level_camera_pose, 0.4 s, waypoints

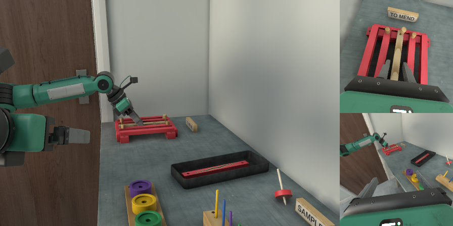R -201 165 484, 21 37 90, 98 -3 -22, 110. L -123 348 1154, 58 80 12, 20 0 -98, 36. Base. Camera 386, -1 26 97, 100 2 0
R450541371521537590598497478110 L469587539558580512520500402036 B500500500

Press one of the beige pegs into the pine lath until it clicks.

L470581539558580512520501402036
